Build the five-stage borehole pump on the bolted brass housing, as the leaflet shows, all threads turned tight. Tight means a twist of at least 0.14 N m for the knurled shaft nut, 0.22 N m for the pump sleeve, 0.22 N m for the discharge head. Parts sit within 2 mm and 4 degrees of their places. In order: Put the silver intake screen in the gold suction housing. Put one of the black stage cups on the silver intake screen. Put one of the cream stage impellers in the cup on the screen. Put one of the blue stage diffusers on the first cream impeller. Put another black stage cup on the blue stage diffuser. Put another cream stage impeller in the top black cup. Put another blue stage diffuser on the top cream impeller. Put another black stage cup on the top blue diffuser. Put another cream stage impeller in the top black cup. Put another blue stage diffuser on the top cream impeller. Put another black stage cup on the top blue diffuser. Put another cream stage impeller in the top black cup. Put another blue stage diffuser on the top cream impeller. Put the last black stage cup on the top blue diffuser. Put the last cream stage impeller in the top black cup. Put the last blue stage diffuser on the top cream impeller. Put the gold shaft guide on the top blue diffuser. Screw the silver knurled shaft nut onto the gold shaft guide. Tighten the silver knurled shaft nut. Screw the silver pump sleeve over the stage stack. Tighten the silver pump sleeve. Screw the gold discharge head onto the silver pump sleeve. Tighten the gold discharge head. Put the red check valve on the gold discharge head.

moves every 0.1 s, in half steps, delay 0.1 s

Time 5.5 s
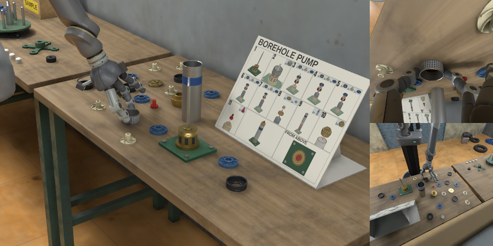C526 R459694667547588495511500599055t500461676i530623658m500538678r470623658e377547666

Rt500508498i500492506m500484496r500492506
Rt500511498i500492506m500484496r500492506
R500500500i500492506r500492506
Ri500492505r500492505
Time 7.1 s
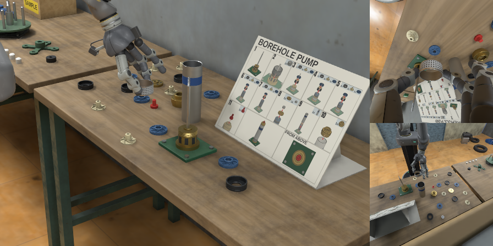C526 R471660649545588486531500595053t500460676i530596676m500536678r470596676e397516631

R553424458500524500500
R559430458500524500500
R564440455500522500500
R570452450498520500500
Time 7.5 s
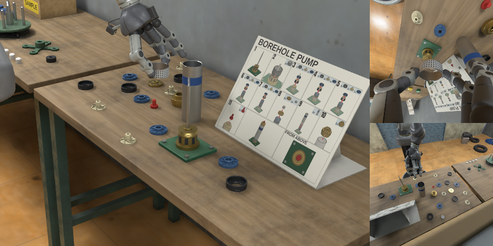C526 R483644639541589479547499588053t500460676i530596676m500536678r470596676e399510617

R574462447498518498500
R568474450500512498500
R557482458500508500500
R538490471500506500500
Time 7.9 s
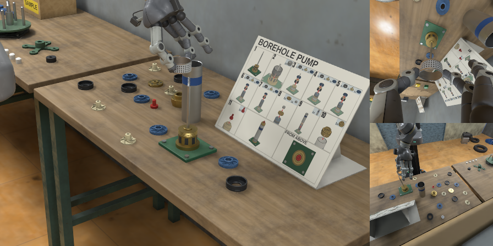C526 R499636628538589474557500582053t500460676i530596676m500536678r470596676e404510613

R522498483500504498500
R509500493
hold
hold
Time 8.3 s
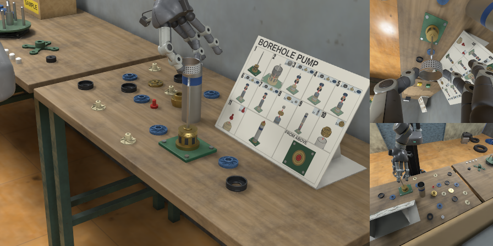C526 R503635624538588473559500581053t500460676i530596676m500536678r470596676e407511613

hold
hold
R500510500
R500524500
R502548500
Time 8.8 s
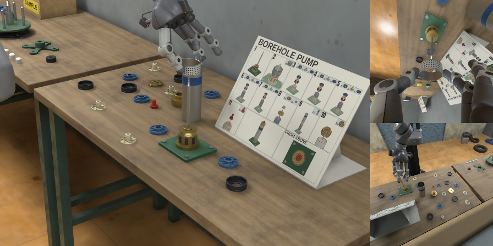C526 R503637624538588473559500581053t500460676i530596676m500536678r470596676e407511613

R500568500
R500582500
R500586500
R500586500
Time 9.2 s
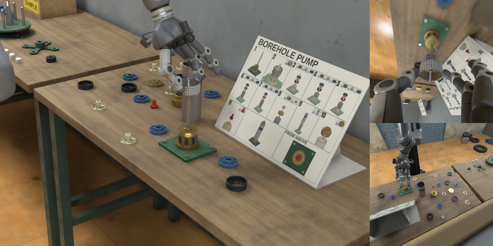C526 R503653624538588472559500581053t500460676i530596676m500536678r470596676e414517620

R498586500
R498584500500500500500
R500578500
R500558500
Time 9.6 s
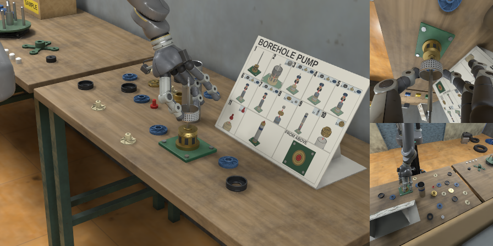C526 R503672625538588472559500581053t500460676i530596676m500536678r470596676e421528631

R500540500
R498532500
R500530500
R500530500
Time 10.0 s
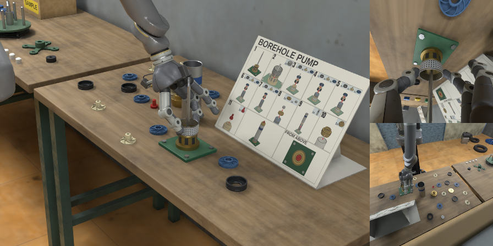C526 R503682625538588472559500581053t500460676i530596676m500536678r470596676e425536637

R500528498
R500526498
R500522500
R500514500
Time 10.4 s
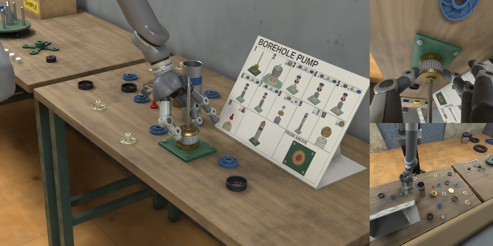C526 R503688624538588472559500581053t500460676i530596676m500536678r470596676e426541640

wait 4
Rt500505499m500492499
R500498500t500499500m500499500
R500496500t500498500m500501500
R498496500t500497500m500503500
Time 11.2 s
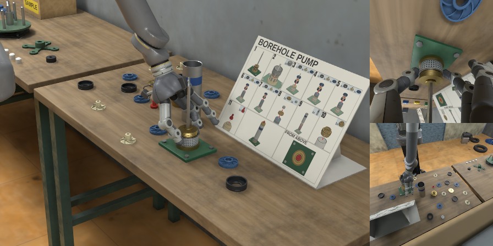C526 R503689624538588472559500581054t500459676i530596676m500537678r470596676e427543641

R492490501t500497500m500504500
R482484504t500492500i500508496m500508500r500508496
R459478512t500492500i500516491m500509500r500516491
R434476521500500502500i500517490r500517490
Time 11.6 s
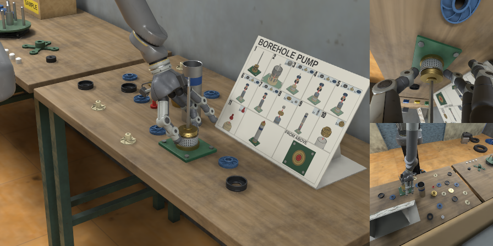C526 R501687625538588472559500581062t500456676i530597675m500541678r470597675e425540641

R416478532i500516489r500516489
R408482539500500502500i500513491r500513491
R410484547i500510493r500510493
R412486552500500502500i500507495r500507495
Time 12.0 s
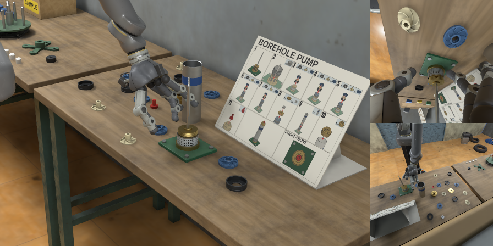C526 R484682632537589473559500581075t500450676i530617663m500548678r470617663e411533645

R415490556501500504500i500503497r500503497
R418492562
R420494565500502502500i500502498r500502498
R425492571502502502500i500503497r500503497
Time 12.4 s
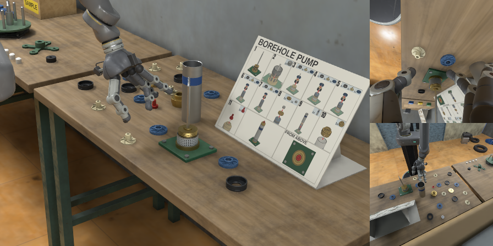C526 R465679644536590474558500581075t500450676i530622660m500548678r470622660e398529647

R429494574503500504500i500503497r500503497
R434496576i500505496r500505496
R436496581
R441498585500500502500i500504496r500504496
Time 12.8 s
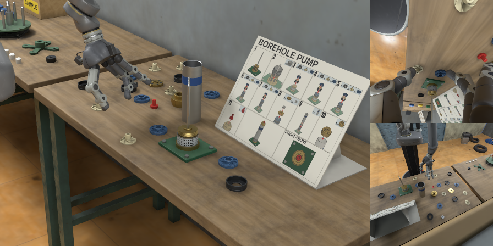C526 R449678660535590475559500581075t500450676i530621660m500548678r470621660e389528649

R446500588i500501499r500501499
R450500590500500502500
R452502593502500502500
R456504593502500502500
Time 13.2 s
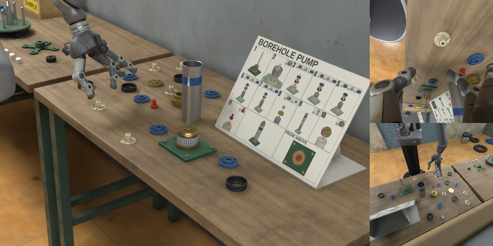C526 R436677680534591475559500581075t500450676i530625657m500548678r470625657e383531653

R458506595
R460506594
R463510596
R465514596
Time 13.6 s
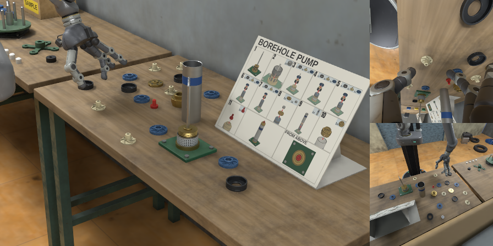C526 R426678701533591475559500581075t500450676i530625657m500548678r470625657e380539660

R467518595
R468522593
R473526582
R479530566
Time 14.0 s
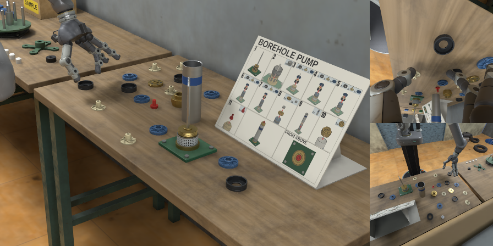C526 R418682722533591475559501580075t500450676i530625657m500548678r470625657e377553669

R487528540
R494522517
R499510504
hold
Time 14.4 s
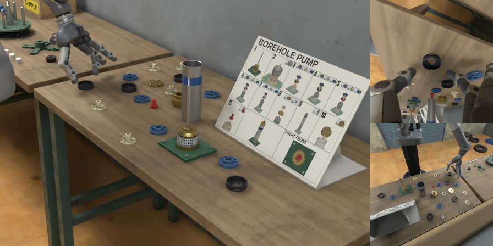C526 R415688732533591475559501581075t500450676i530625657m500548678r470625657e376564674

R502500500
R502500500
hold
hold
R500510500
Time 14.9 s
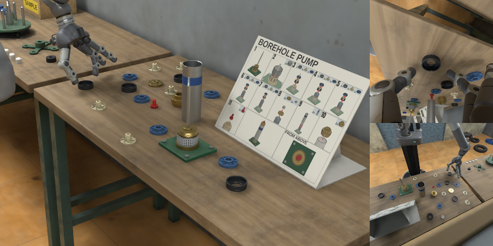C526 R415689732533591476559500581075t500450676i530625657m500548678r470625657e376564674

R500522500
R500526498500500502500
R500524498
R500516500
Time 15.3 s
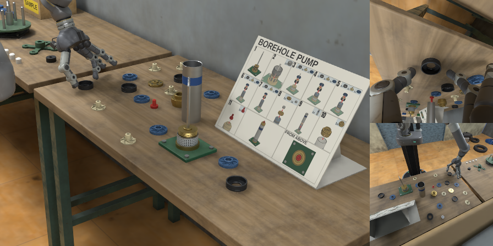C526 R415693732533591476559500581075t500450676i530625657m500548678r470625657e377566675

R500508500
R500504500
hold
Rm500501500
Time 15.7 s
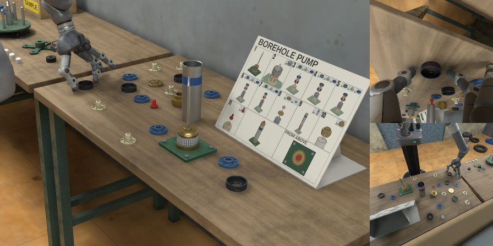C526 R415695732533591476559500581075t500450676i530625657m500548678r470625657e377568675

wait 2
Rt500508500m500492500
Rt500512500m500488500
Rt500512500m500488500
Rt500512500m500488500
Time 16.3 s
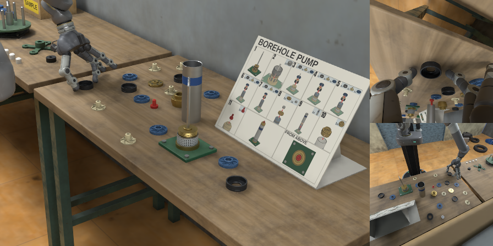C526 R415695733533591476559500581065t500454676i530625657m500543678r470625657e377568675

Rt500512500m500489500
Rt500504499i500498501m500494499r500498501
Rt500506498i500494505m500489497r500494505
Rt500508497i500493506m500484495r500493506
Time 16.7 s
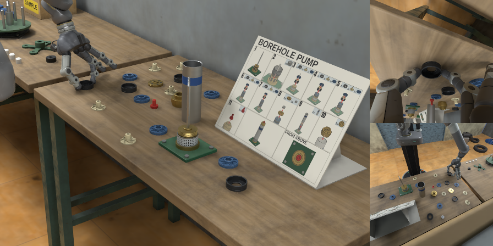C526 R415695732532591476559500581049t500463677i530624657m500535679r470624657e377568675

Ri500492506m500485496r500492506
Rt500511498i500492506m500484496r500492506
Ri500492506r500492506
Ri500492505r500492505
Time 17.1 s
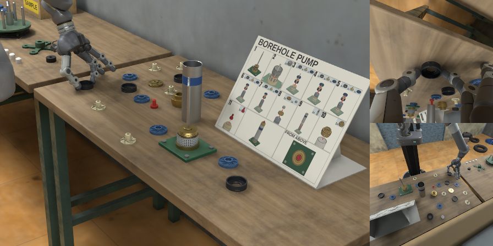C526 R415695732532591476559501581048t500462676i530615664m500534678r470615664e377568675

Ri500492505r500492505
R502494498i500492505r500492505
R503482494i500492505r500492505
R511466480i500492505r500492505
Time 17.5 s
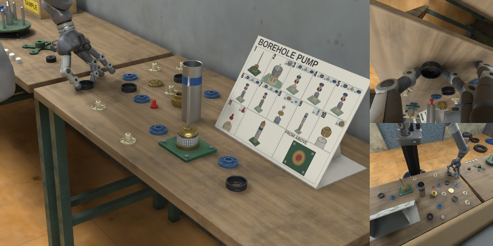C526 R415695732532591476559500581048t500463676i530607670m500534678r470606671e377568675

R525450462i500493504r500493503
R539444444
R548442435
R553444430r500498501
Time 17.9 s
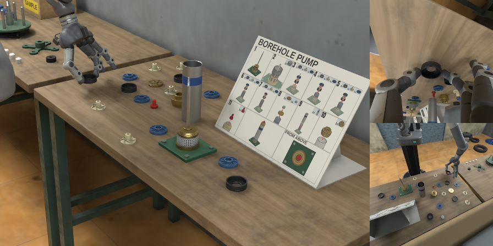C526 R420685724533592476559500581048t500463676i530598675m500534678r470597675e379555670

R557448428
R558452425
R560452425
R561454427
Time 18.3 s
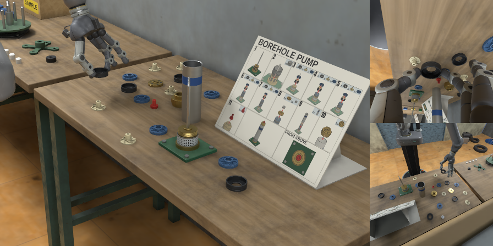C526 R433673709533592477559500581048t500463676i530597676m500534678r470595676e384540660

R563456427
R565458427
R565460428
R565460428
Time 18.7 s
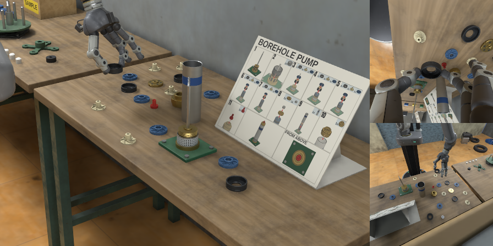C526 R447664692532592476559500581048t500463676i530597676m500534678r470595676e389529650

R565462427
R564462425
R564464425
R564466425
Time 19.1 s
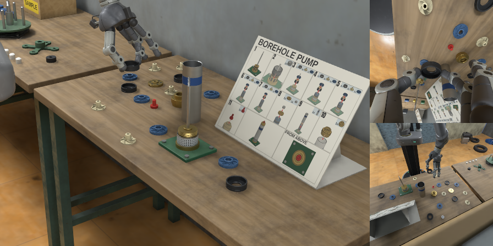C526 R461655676532592476559500581048t500463676i530597676m500534678r470595676e394521639

R564468423
R564468423
R564468423
R564470423
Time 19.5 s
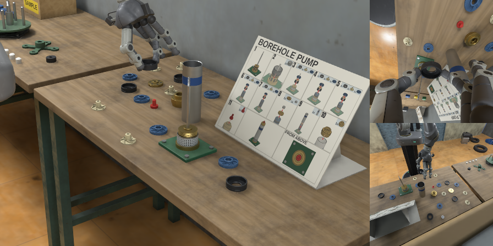C526 R476648659532592476559500581048t500463676i530597676m500534678r470595676e399516629

R564472421
R564474421
R564474419
R558476425500500498500
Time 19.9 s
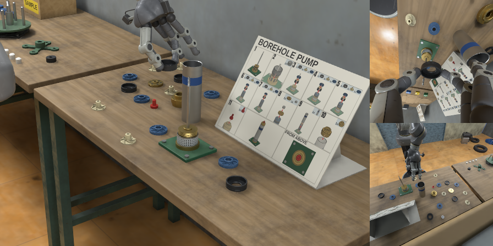C526 R490641641532592476559500581048t500463676i530597676m500534678r470595676e404513620

R552480434
R539486448
R526492466
R514498482
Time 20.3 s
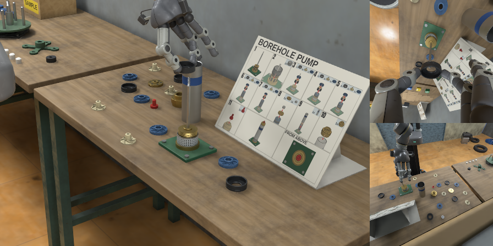C526 R501637627533591476559500581048t500463676i530597676m500534678r470595676e407512614

R505500495
hold
hold
hold
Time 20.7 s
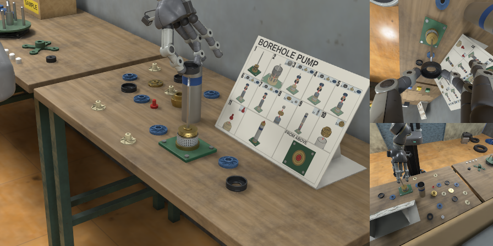C526 R503637624533591476559500581048t500463676i530597676m500534678r470595676e408512614

hold
R500508500
R500520500
R500540500
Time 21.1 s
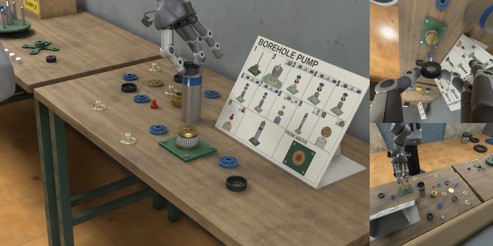C526 R503638624533591476559500581048t500463676i530597676m500534678r470595676e409512614

R500556500
R500568500
R500574500
R498578500
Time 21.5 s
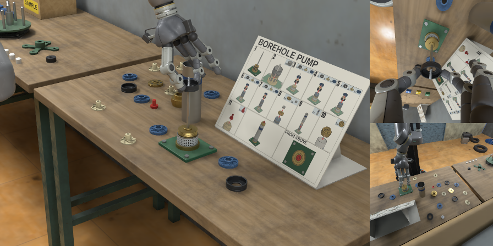C526 R503651624533591476559500581048t500463676i530597676m500534678r470595676e414517619

R498578500
R500578500
R500576500
R500564500
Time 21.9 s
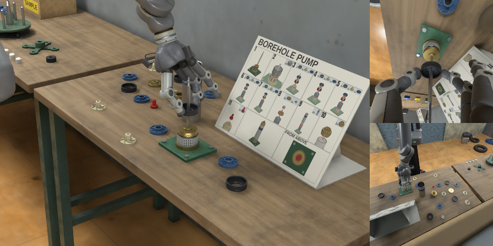C526 R503669624533591476559500581048t500463676i530597676m500534678r470595676e421526627

R500546500
R498532500
R500522500
R500512500
